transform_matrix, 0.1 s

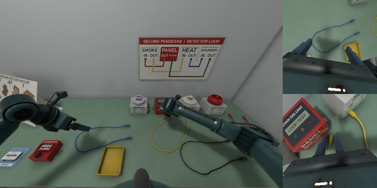R 576 -202 59, 50 -31 -81, -52 -85 0, 27. L 396 294 176, 42 -19 -89, -43 -90 0, 110. Base. Head 0 35. Camera 117 0 541, 82 0 -57, 0 -100 0
right matrix: 0.686 -0.525 0.505 0.576 -0.424 -0.851 -0.309 -0.202 0.592 -0.002 -0.806 0.059; gripper: 0.027
left matrix: 0.801 -0.429 0.418 0.396 -0.382 -0.903 -0.195 0.294 0.461 -0.003 -0.887 0.176; gripper: 0.110
base: 0.000 0.000 0.000
head: 0.001 0.609

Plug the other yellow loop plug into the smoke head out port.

right matrix: 0.687 -0.524 0.503 0.580 -0.423 -0.852 -0.310 -0.204 0.591 0.001 -0.807 0.037
left matrix: 0.801 -0.429 0.417 0.396 -0.382 -0.903 -0.195 0.294 0.461 -0.003 -0.888 0.176
head: 0.003 0.609
